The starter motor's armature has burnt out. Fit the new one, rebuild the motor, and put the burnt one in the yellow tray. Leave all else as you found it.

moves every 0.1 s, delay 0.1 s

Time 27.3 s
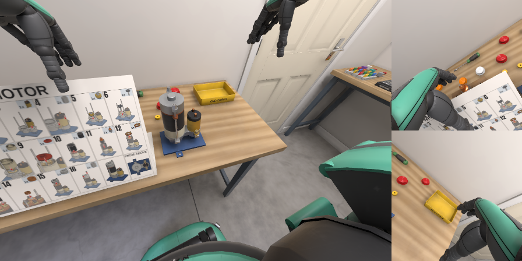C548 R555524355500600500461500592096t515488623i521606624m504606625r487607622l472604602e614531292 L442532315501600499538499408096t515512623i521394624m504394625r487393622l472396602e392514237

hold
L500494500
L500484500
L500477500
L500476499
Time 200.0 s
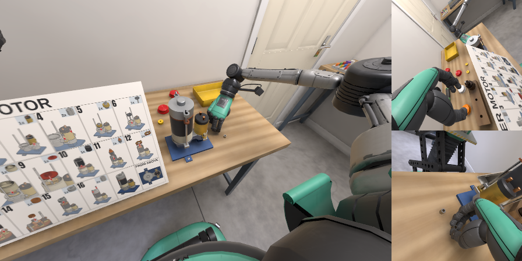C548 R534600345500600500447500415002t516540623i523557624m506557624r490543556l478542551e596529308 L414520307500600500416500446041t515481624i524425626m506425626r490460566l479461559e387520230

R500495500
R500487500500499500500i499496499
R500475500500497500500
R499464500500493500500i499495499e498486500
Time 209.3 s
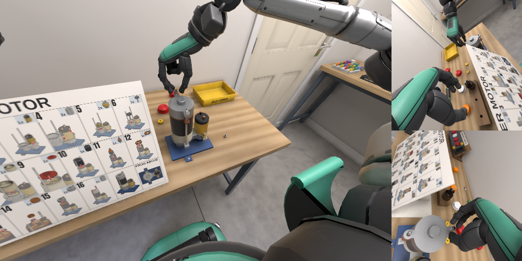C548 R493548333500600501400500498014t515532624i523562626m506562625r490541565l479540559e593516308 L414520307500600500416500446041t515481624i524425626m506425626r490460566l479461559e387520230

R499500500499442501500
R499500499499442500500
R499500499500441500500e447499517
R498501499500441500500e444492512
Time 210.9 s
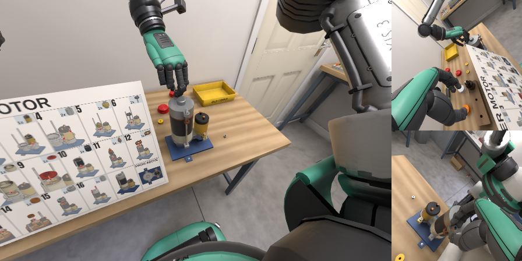C548 R493549333501600500564499423014t515532624i523562626m506562625r490540566l478539560e542493307 L414520307500600500416500446041t515481624i524425626m506425626r490460566l479461559e387521230

R500500499500501501500
Rt500504500i500494499m500495500
R501500500500502500500t500506500i500494500m500494500
Ri500499500m500494500
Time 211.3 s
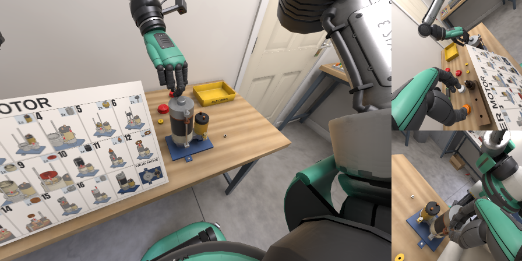C548 R493550333500600500563500423006t515535625i524556626m506557626r490540566l478539560e543493308 L414520307500600500416500446041t515481624i524425626m506425626r490460566l479461559e387521230

R500499500500505500500t500502499i500498499m500499499
R500500500500519500500t501506497i499497498m500498497r500500499l501500499e512511509
R500500500500535500500t501509497i499495498m500497497r500500497l501500497e525520515
R501500501500549500500t500506498i499496499m500498499e536522516
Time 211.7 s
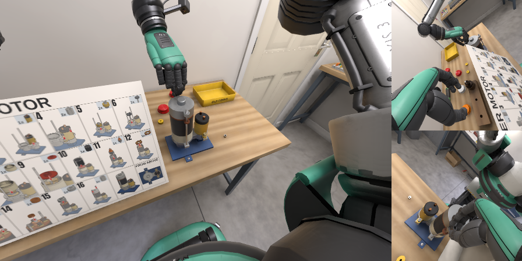C548 R493550333500600500547500412002t515537624i524555625m506554624r490540565l479539559e548497311 L414520307500600500416500446041t515481624i524425626m506425626r490460566l479461559e387521230

R501500500500557500500t500506498i499496498r500500497l501500497e548521512
R501500499500560500500t501506498i498495498r500500497l501500497e557520506
R501500499500561500500m500497499e561522501
R501499500500561501500t502506498i499496499m500498499r500500497l500500498
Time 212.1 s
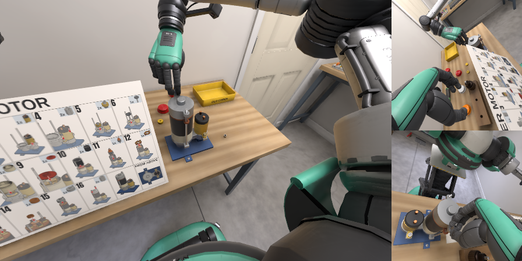C548 R493550333501600501468501405001t514538624i524554625m506554624r490540561l479539555e570506314 L414520307500600500416500446041t515481624i524425626m506425626r490460566l479461559e387520230

R501499500500561501500l500501498
R500500500500561501500i499495498r500501497e549495478
R500500500500560500500t502507498i498494498m500497499l500501498
R500499500500556501500t502508498e531486475
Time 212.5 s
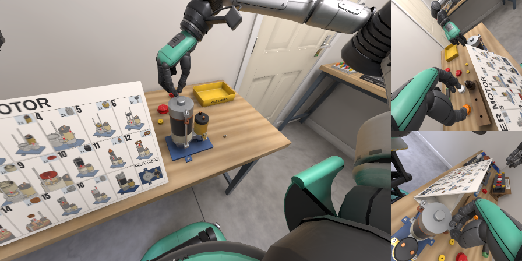C548 R493550333501600501406501466001t515539624i524554625m506554624r490540558l479540553e591505306 L414520307500600500416500446041t515481624i524425626m506425626r490460566l479461559e387521230

R499499500500552501500t502509497i498494498r500501499l500501499
R499499500500548501500t502510497i498493498m500497499l500501499
R499499500500546501500r499501499
R499499499500546500500r499501499l500501499e495483493
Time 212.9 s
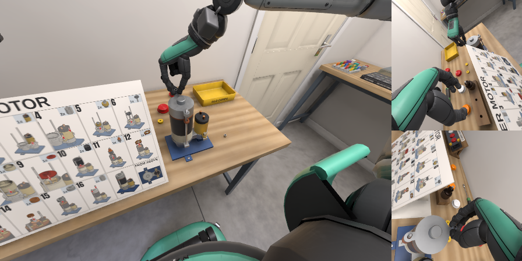C548 R494550332500600500408500538000t515539624i523554626m506554625r490541557l478541551e596497297 L414520307500600500416500446041t515481624i524425626m506425626r490460566l479461559e387520230

R499500500499548500500e488492504
R499500500499550500500i499492497m500496498r500501499e479499514
R499499500500553499500
R499499500500557499500
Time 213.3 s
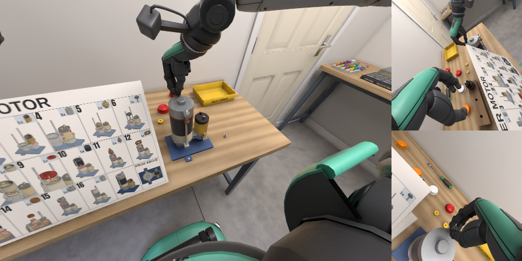C548 R493550332499600500454500589000t515539624i524554626m506554625r490542556l478542551e588493300 L414520307500600500416500446041t515481624i524425626m506425626r490460566l479461559e387521230

R499499500500560499500
R499500500500561499500
R499500501500562499500e439484501
R500500501499562499500t503511496e441487496
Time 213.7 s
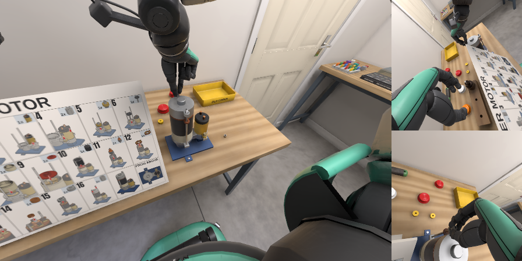C548 R493550332499600501538500593000t515538624i524553625m506554625r490543556l478542551e565484302 L414520307500600500416500446041t515481624i524425626m506425626r490460566l479461559e387521230

R500500501499562499500
R500500501499561499500e454505502
R500500501499556499500
R500500501499547500500
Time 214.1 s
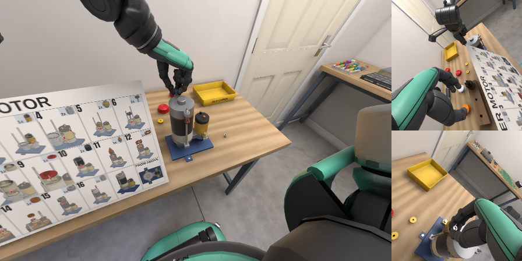C548 R493550333500600501596500530000t515538624i524552625m506553625r490543556l478542551e546485302 L414520307500600500416500446041t515481624i524425626m506425626r490460566l479461559e387521230

R500500501499539500500
R500500500499534500500e483501496
R500500500499522500500e485494491
R500499500499509500500
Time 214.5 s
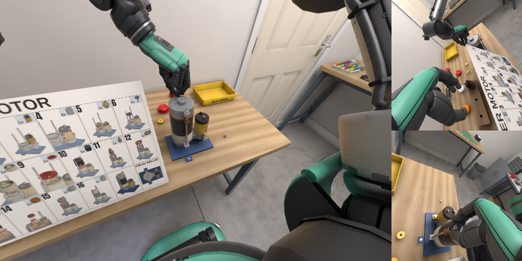C548 R493550333501600501597500476000t514538624i524552625m506553625r490543556l478542551e540486301 L414520307500600500416500446041t515481624i524425626m506425626r490460566l479461559e387521230

Rt504512496i498495498
hold
Rt504510497i498496498m500497499
Rt501504499i500498499m500499499
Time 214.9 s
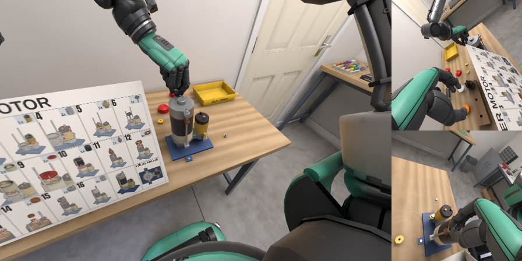C548 R493550333501600501596499472000t515538624i524553625m506554625r490543556l478542551e539486301 L414520307500600500416500446041t515481624i524425626m506425626r490460566l479461559e387521230

R501499500499498501500t500499500i501500500m500501500
R501499500499491501500t500499500i500501500
R500498500499481500500t500498500i500502500m500502500
R500497500499465500500t500498500i500503500m500503500e510489493
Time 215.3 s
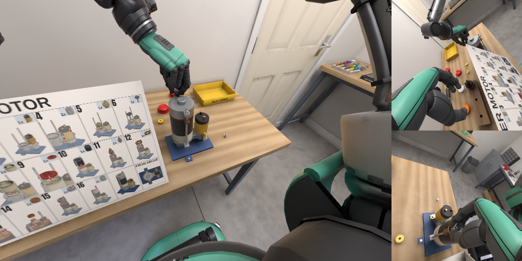C548 R493550333500600501598500481004t514536624i524554625m506555625r490543556l478542551e540485300 L414520307500600500416500446041t515481624i524425626m506425626r490460566l479461559e387521230

R500497499499451500500t500496500i500506500m500506500r500500501l500500501
R500498498499444500500t501496500i500507500m500506500r500500503l500498504
R500499498500443500500m500504500r500497505l500499503e537489494
R501499499500442501500t501500500r500498506l501498505e547500502
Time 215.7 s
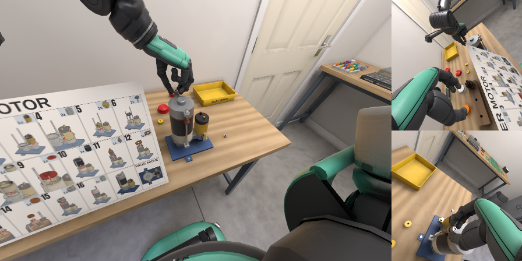C548 R493549333500600500587500550014t515532624i524560625m506562625r490542558l478541553e552479298 L414520307500600500416500446041t515481624i524425626m506425626r490460566l479461559e387521230

R501499499500442501500r500499503l501500503
R501500499500443500500i499500500r500500502l500500503e559523513
R501500500500443500500r500500502l500500502
R501500501500443501500
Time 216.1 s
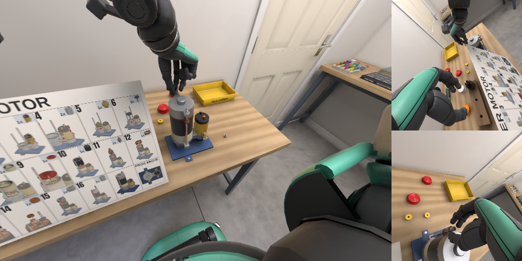C548 R493549332500600500520500598015t515532624i524562625m506562625r490540563l478540557e575487302 L414520307500600500416500446041t515481624i524425626m506425626r490460566l479461559e387521230

R501500500500442501500r500500502l501500501e554533499
R501500500500444501500r500500502l501500501
R501500501500447501500r500500502
R501500502500449501500l500499501e522528500
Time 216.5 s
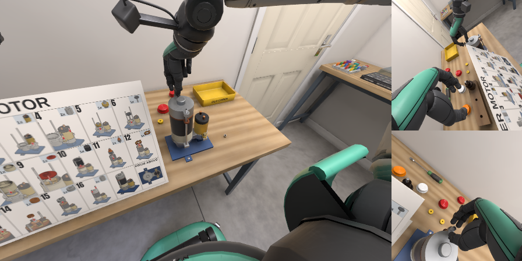C548 R493549332500600500441500581015t515532624i523562625m506562625r490540565l479540559e594501301 L414520307500600500416500446041t515481624i524425626m506425626r490460566l479461559e387521230

R500501502500449500500
R500500502500449500500e502531512
R500500502499447501500e490536520
R501502502498445500500
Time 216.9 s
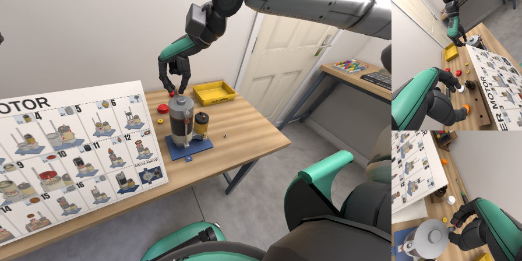C548 R493548333501600501404500528015t515532624i523562625m506562625r490540566l478539560e597509303 L414520307500600500416500446041t515481624i524425626m506425626r490460566l479461559e387521230

R500501501499443500500
R498500500499442500500
R498500499499442500500
R498500499499442500500e448500517
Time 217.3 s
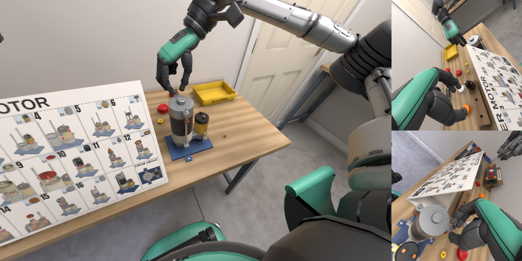C548 R493548333500600500420500440015t515532624i523562625m506562625r490540566l478539560e580518314 L414520307500600500416500446041t515481624i524425626m506425626r490460566l479461559e387520230

R499500499500442500500e447494512
R499500499500445500500
R499501499500453499500e456496504
R499501499500459499500e465477497
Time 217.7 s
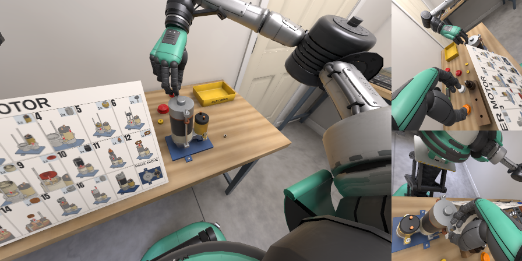C548 R493549333499600500488499401015t515532624i523562625m506562625r490540566l478539560e561517318 L414520307500600500416500446041t515481624i524425626m506425626r490460566l479461559e387521230

R499501498501462499500e468454487
R499500499501461499500e466444477
R500500500501460500500e463448473
R501499501500466500500e470464477
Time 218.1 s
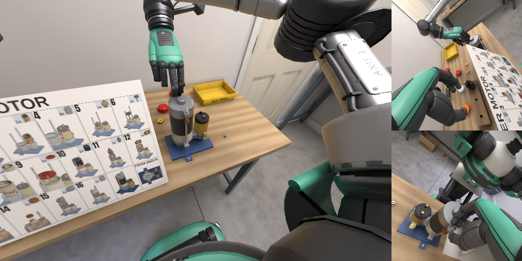C548 R493549333500600500543500410015t515532624i523562625m506562625r490540566l478539560e546497310 L414520307500600500416500446041t515481624i524425626m506425626r490460566l479461559e387520230

R502500500500481499500
hold
R501501501500499500500
hold
